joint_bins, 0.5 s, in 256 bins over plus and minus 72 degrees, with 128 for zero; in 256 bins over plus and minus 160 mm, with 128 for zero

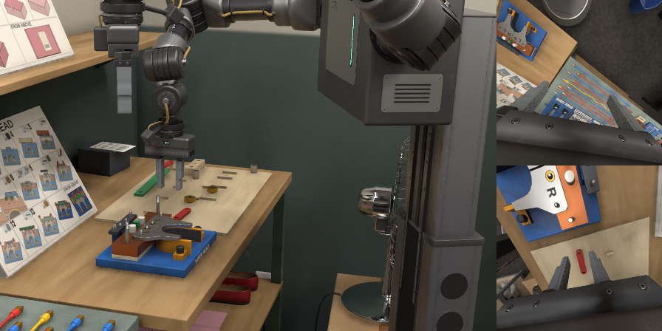R joints 88 33 -117 108 -63 -10 -80, 463 -241 111, 0 0 -100, 90 -45 0, 35. L joints 128 25 -128 88 -72 35 147, 571 272 422, 0 0 -100, 0 100 0, 110. Torso joints 864. Base. Camera 580 1498 665, -17 -95 -28, -99 16 3

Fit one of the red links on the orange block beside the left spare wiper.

117 129 121 120 140 120 119 82 128 128 128 129 128 128 128 255 128 128 128 128
